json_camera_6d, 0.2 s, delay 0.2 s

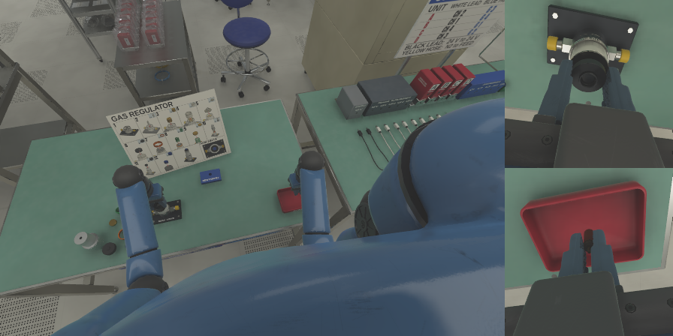R 183 92 878, 0 49 87, 98 -19 11, 11. L -355 137 821, 0 49 87, 98 -19 11, 35. Base. Camera 882, 0 -49 -87
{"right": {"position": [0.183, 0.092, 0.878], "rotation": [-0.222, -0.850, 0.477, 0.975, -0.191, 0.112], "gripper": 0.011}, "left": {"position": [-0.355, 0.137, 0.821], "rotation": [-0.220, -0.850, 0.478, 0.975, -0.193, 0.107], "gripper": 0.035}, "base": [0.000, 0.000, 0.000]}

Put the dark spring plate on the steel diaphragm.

{"right": {"position": [0.183, 0.092, 0.878], "rotation": [-0.222, -0.851, 0.477, 0.975, -0.191, 0.113], "gripper": 0.000}, "left": {"position": [-0.355, 0.142, 0.830], "rotation": [-0.220, -0.851, 0.476, 0.975, -0.192, 0.107], "gripper": 0.000}, "base": [0.000, 0.000, 0.000]}
